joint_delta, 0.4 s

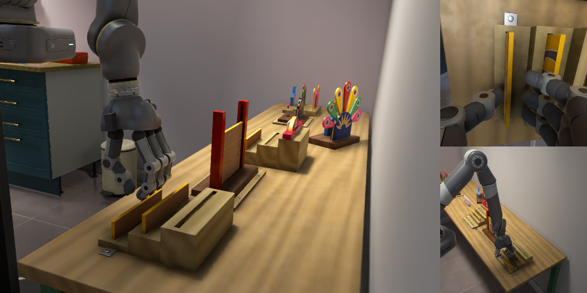R joints 23 43 -15 130 97 14 -114, 404 -252 94, 16 -7 -99, 91 -38 17, 25, tips 0 -25 176, 30 23 178, 0 23 178, -30 23 178. Torso joints 862. Base. Camera 527 -975 386, 5 96 -28, 100 -3 6

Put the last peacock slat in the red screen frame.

R478528480492562525438501t500500500i500500500m500500500r500500500 B500500500
